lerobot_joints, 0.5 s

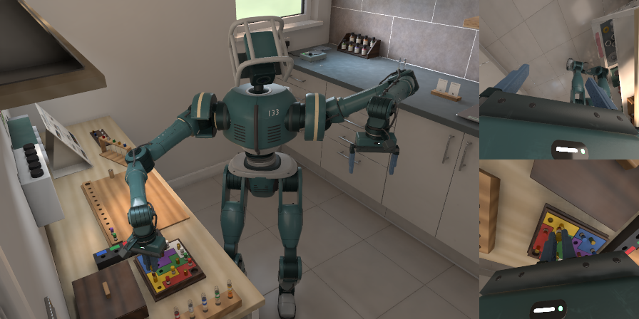R joints 73 37 -75 63 -104 89 35, 578 -298 106, -1 0 -100, -18 -98 1, 11. L joints -1 116 17 113 120 -93 28, 345 380 355, 0 0 -100, 0 -100 0, 110. Torso joints 382. Base. Camera 1408 141 1013, -85 -14 -51, -14 99 -4
{"right_j1.pos": 73.2, "right_j2.pos": 37.4, "right_j3.pos": -74.7, "right_j4.pos": 63.1, "right_j5.pos": -104.0, "right_j6.pos": 88.9, "right_j7.pos": 34.6, "right_grip.pos": 10, "left_j1.pos": -1.3, "left_j2.pos": 116.1, "left_j3.pos": 17.0, "left_j4.pos": 112.9, "left_j5.pos": 119.9, "left_j6.pos": -93.0, "left_j7.pos": 28.0, "left_grip.pos": 100, "t1.pos": 381.8, "forward.pos": 0.0, "left.pos": 0.0, "turn_left.pos": 0.0}

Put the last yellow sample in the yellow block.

{"right_j1.pos": 71.6, "right_j2.pos": 32.1, "right_j3.pos": -75.6, "right_j4.pos": 56.1, "right_j5.pos": -105.6, "right_j6.pos": 84.8, "right_j7.pos": 33.2, "right_grip.pos": 7, "left_j1.pos": -1.3, "left_j2.pos": 116.0, "left_j3.pos": 17.0, "left_j4.pos": 112.8, "left_j5.pos": 119.9, "left_j6.pos": -93.0, "left_j7.pos": 27.9, "left_grip.pos": 100, "t1.pos": 381.9, "forward.pos": -0.1, "left.pos": 0.0, "turn_left.pos": 0.0}
